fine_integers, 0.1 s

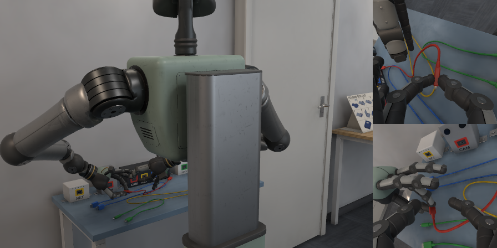R 484 -62 907, 65 57 -51, 29 -80 -53, 39, tips 0 -29 145, 23 102 129, 0 27 147, -23 102 129. L 494 -8 865, -16 -79 -59, -49 59 -64, 1, tips 0 13 144, 23 -79 145, 0 -6 146, -23 -77 145. Base. Camera -818 643 1423, 79 -58 -20, -59 -80 -1
48358,-6198,90729,-22833,-668,-10047,3855,0,-2884,14475,2303,10238,12936,0,2741,14663,-2303,10238,12936,49371,-764,86528,5489,-24525,11598,96,0,1255,14404,2303,-7887,14485,0,-611,14591,-2303,-7730,14479,0,0,0

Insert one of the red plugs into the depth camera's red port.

48715,-5084,90252,-22827,-662,-10066,3891,0,-2871,14474,2303,10245,12929,0,2757,14661,-2303,10245,12929,50972,-716,87102,3266,-24808,13205,0,0,-1483,12809,2303,-7877,14493,0,3215,11707,-2303,-7739,14472,6,9,2
